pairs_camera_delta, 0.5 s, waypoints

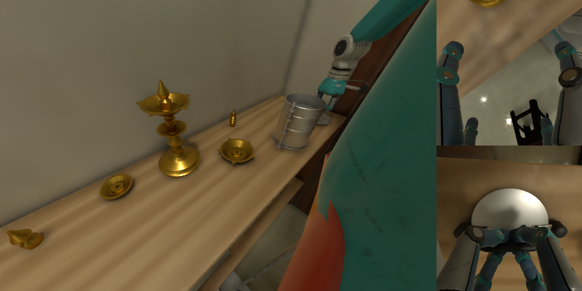R 414 -142 594, 1 75 66, -100 0 1, 2, tips 0 -8 120, 7 0 119, 0 7 120, -8 0 119. L -386 282 -88, 1 76 65, 67 -49 56, 126, tips 0 73 123, 73 0 123, 0 -73 123, -73 0 123. Base. Head -48 41. Camera 323, 0 -75 -66

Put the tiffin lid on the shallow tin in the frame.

R: position x=-3 y=-69 z=-64 rotation rx=-0.3 ry=+1.0 rz=+0.7 grip=-2 thumb thumb_x=+0 thumb_y=+3 thumb_z=-1 index index_x=-8 index_y=+0 index_z=-3 middle middle_x=+0 middle_y=-8 middle_z=-3 ring ring_x=+8 ring_y=+0 ring_z=-3 | L: position x=+0 y=+0 z=+0 | base forward=+0 left=+0 turn_left=+0.0
